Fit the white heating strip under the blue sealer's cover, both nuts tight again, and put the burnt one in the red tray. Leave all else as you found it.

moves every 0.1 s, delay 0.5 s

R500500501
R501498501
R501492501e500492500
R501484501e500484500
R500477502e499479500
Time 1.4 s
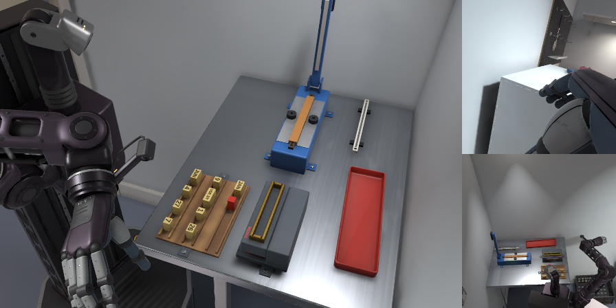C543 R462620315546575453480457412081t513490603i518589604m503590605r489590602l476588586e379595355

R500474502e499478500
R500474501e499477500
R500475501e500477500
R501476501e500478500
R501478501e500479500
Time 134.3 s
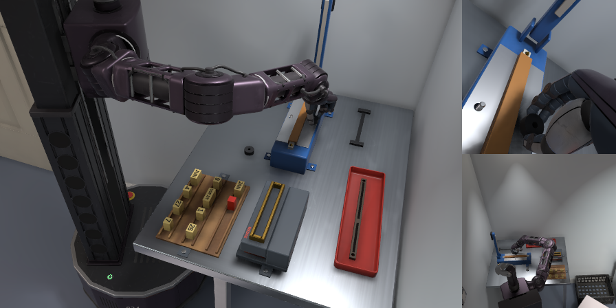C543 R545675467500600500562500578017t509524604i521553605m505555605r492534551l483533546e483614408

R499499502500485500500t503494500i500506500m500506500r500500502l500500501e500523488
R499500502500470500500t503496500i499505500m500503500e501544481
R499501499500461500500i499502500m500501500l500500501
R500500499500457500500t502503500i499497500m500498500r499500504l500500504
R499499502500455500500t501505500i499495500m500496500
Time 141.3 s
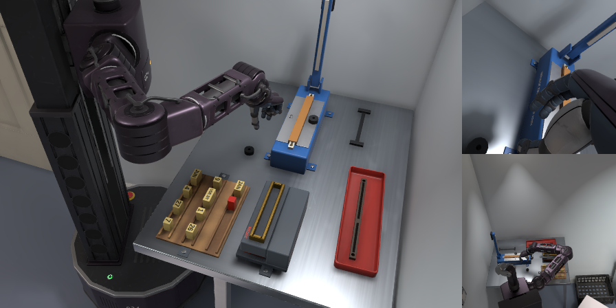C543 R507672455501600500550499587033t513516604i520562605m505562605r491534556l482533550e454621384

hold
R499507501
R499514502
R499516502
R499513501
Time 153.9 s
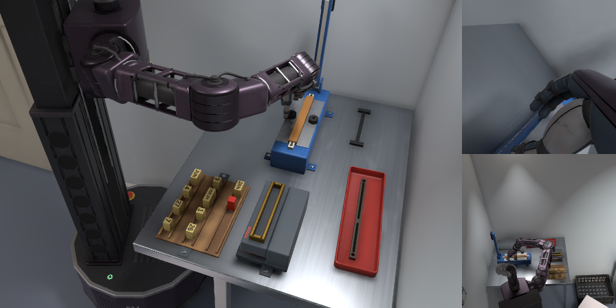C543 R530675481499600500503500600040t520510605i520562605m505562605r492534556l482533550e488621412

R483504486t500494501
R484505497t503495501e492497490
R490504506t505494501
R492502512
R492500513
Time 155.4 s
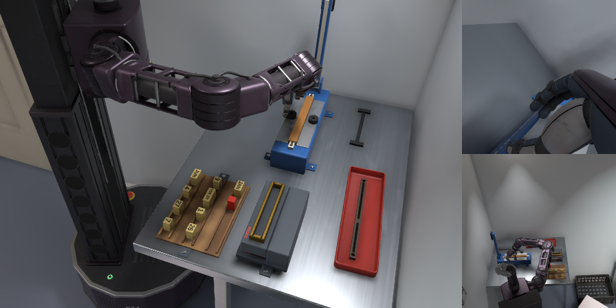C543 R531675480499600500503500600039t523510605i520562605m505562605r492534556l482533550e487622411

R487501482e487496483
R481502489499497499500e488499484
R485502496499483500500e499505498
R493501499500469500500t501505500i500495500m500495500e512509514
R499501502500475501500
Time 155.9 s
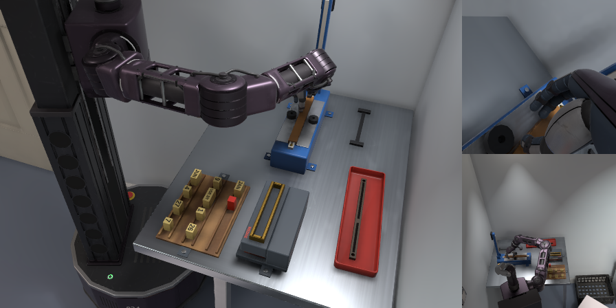C543 R538674476499600500503500600029t511520604i520562605m505562605r492534556l482533550e488622412

R500502502t500505500i500495500m500495500
Rt500504500i500495500m500495500
Rt500506499i500497499m500498499r500500499
Rt501513496i499494498m500495498r500500498l500500498
Rt502518494i499492498m500493497r500500497
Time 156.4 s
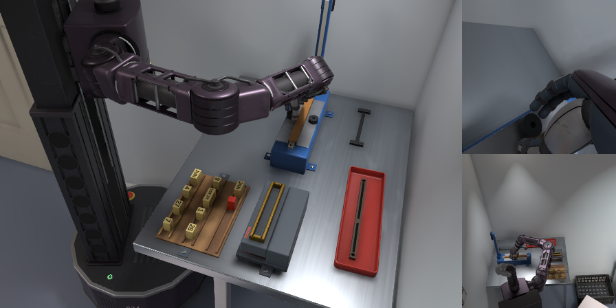C543 R532674472500600500475500597028t513519605i520560605m505560605r492534556l482533550e488624412

Ri499492498
R499499501500509499500t502517494i498490497m499492497r500500498l501500498
R499499501500524499500r500500498
R499499501500535500500t502519494m500491497r500500498l501500498
R500499501500540500500t503517495m500492497r500500498l500500498e482485481
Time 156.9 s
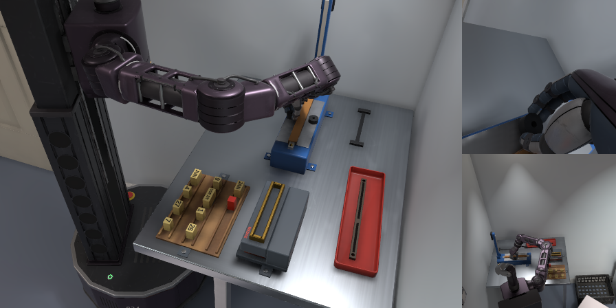C543 R532675472500600500472500596019t513524604i520556605m505556605r492534554l482533549e488625413

R500500501500541500500t505519494m500491497r500500498
R500499501500541499500t507521493i498489497m499489496r499500498l500500498e486473492
R499499501501533500500t504511497i499495498m500495498r500500499l500500499
R499499502501519500500t501499500i499500500m500501500r500500501l500500501e495482501
Rt502497500i500502500m501503500
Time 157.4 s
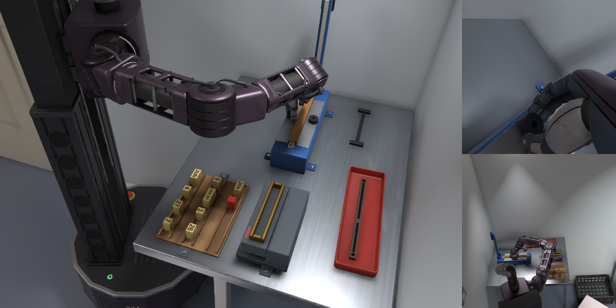C543 R532675472500600499507501600019t510524604i520555605m505556605r492533551l483533546e484623407

R500499501500502500500t503496500i500505500m500505500
R499500501500492500500t503496500m500505500
R499500501499476500500
R500500500499463500500r500500501l500500501
R500500500500459500500t502499500r500500503
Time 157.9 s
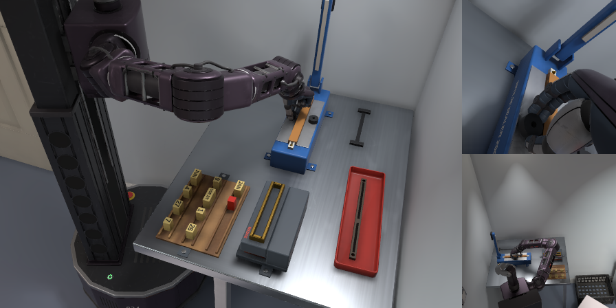C543 R532675472500600500556500583021t507522604i520556605m505556605r492533550l482533545e479612404

R499500501501458500500t503504501i500496501m500496501r499500505l500500504e517517516
R499499502500458500500
R499499502500467500500i500496500m500495500
R499500501500483500500
R499500500500504500500t500510497i499494498m500495498r500501499l500500499
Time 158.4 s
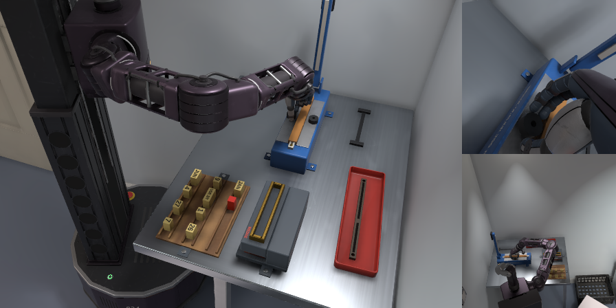C543 R532675472500600499523501597029t510519604i520560605m505561605r492533551l482533546e481618404

R499500500499524500500t501520493i499490497m499491496r500500497l500500498
R499499501499536500500t501522492i498488497m499489496l501500498
R499499501500540499500t502516495i498491498m500491497r500500498l501501498e482484481
R500499501500540499500r500500498l501501498
R501499501500541499500t507517494i498491497m500491496r500500498e486471493
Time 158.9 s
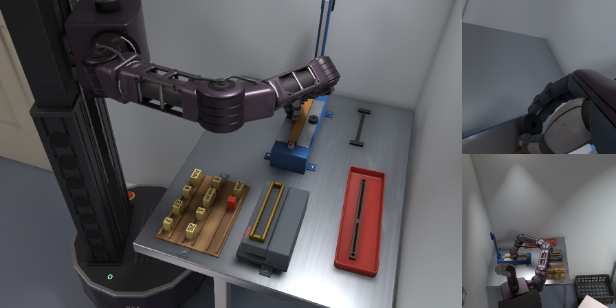C543 R532675472500600500475500597021t513522605i520556605m505556605r491533555l482533550e488625412

R501499501501532500500t509519494m499489496r500500498l500500498
R500499501501517500500t511521492i498489496m499489495r500500498
Rt511522492m499491496r500500498l500500498
Rt512520493m500492497r500501498
Rt513519493m500493497r500501498l500501498
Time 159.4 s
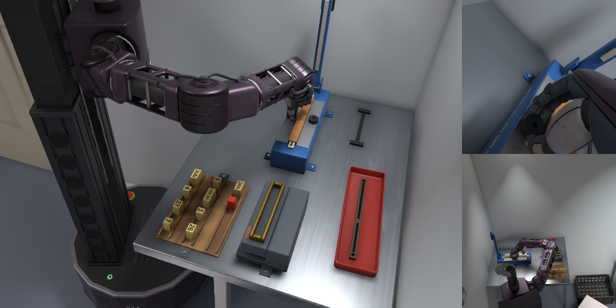C543 R532675472500600499542501591018t507524604i520554605m506555605r491534552l482534546e480616404

Rt510514496i498492498m500495498
R498499501500501500500t503505499i499497499m500498499r500499500l500500501
R498499501500503500500t500499500i500501500m500501500r500499501
Rt500497500i500503500m500503500
R499499501499501500500t501495500i500505500m499504500r500500501
Rt504493500i499507500m500507500r500500503l501499502
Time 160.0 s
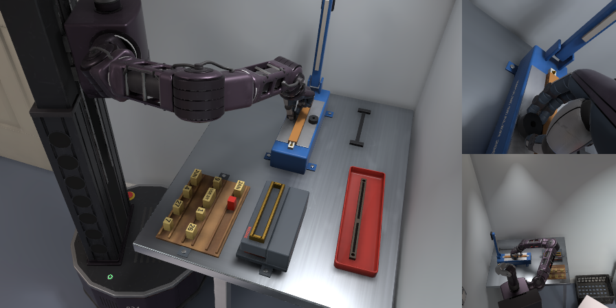C543 R532675472500600500555500584016t507525603i521554605m505553604r492534548l482534543e479612404

Rt505494501i499505500r500500503
Rt504497501m500506501l501499503
R500499501t503499501m500505501r500500502l500499502
R500497501m500505501
R500494501r500500502l500500502
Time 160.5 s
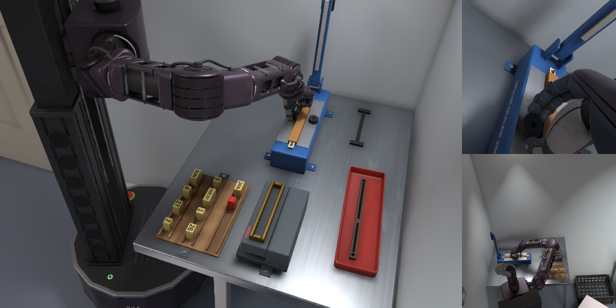C543 R532675472500600500557500582026t507520603i521560605m505558604r492533550l482534545e479611404

R499491501m500503501
R499487501m500499500
R499483501m500497500r500501501
R496473501501503497500t500494500i500506500m500503500e490485497
R490461501502507493500m500504500e480476492
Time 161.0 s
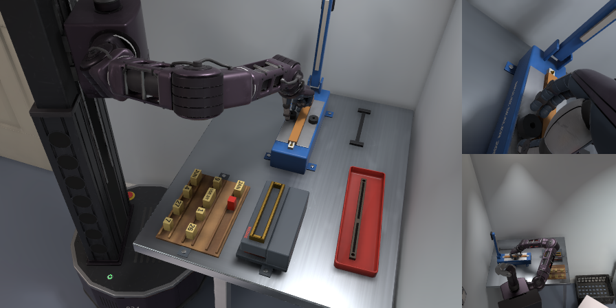C543 R532674472500600500557500582035t512516605i520562605m505565605r492533554l482532549e478611404

R482456501504513488500e471477485
R473460501506518483500e467487480
R472468502507519481500e471497480
R477478502506517484500e481503485
R486487502504512489500e491504492
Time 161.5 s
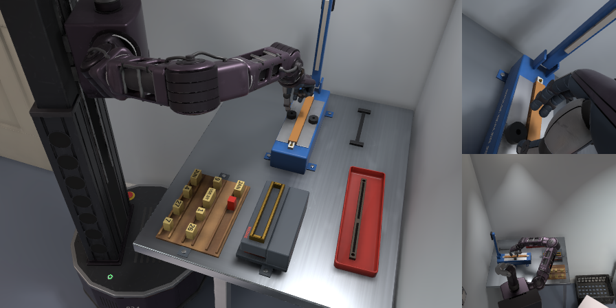C543 R531662472504600501560496580041t512512605i520566605m505567605r492534555l482533550e474605403

Re497502497
R499499502501501499500
hold
hold
hold
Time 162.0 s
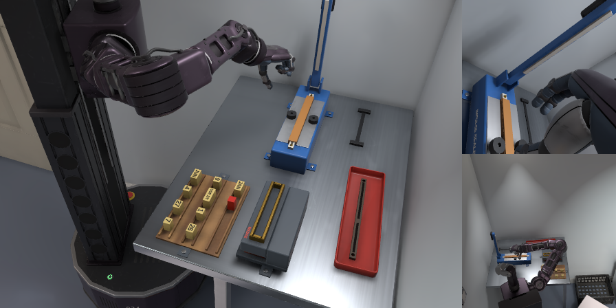C543 R520648472531595505575472559045t512511605i520568605m505568605r492534555l482533550e463602395

hold
hold
hold
hold
hold
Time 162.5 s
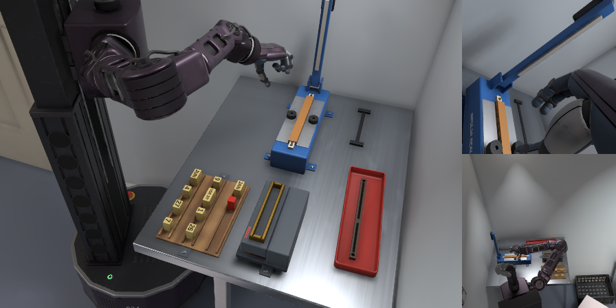C543 R520647472534594506576469557045t512511605i520568605m505568605r492534555l482533550e462603394

hold
hold
hold
hold
hold
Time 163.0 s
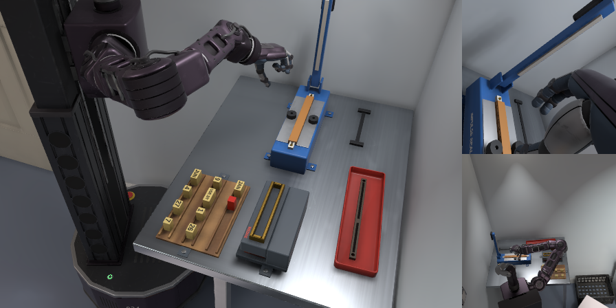C543 R520647472533594506576469557045t512511605i520568605m505568605r492534555l482533550e462603394

done
